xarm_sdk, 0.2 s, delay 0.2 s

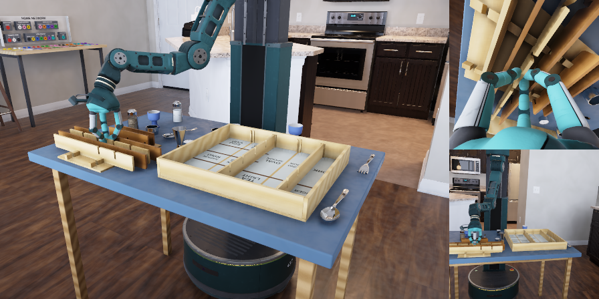R 542 -146 50, 0 0 -100, -100 -8 0, 1, tips 0 -13 152, 5 3 151, -6 3 149. Base. Camera 1150 767 415, -75 -56 -36, -60 80 1
arm.set_servo_cartesian([542.2, -146.4, 49.9, 180.0, 0.0, -85.6])
arm.set_gripper_position(6)
arm.move_thumb(0.0, -13.4, 152.4)
arm.move_index(5.4, 3.1, 151.4)
arm.move_middle(-5.8, 3.4, 149.4)
base.move(0.0, 0.0, 0.0)

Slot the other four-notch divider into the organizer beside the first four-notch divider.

arm.set_servo_cartesian([542.0, -146.4, 77.2, 180.0, 0.0, -85.6])
arm.set_gripper_position(218)
arm.move_thumb(0.0, 19.6, 129.4)
arm.move_index(-29.6, -16.9, 115.4)
arm.move_middle(25.2, -14.7, 118.4)
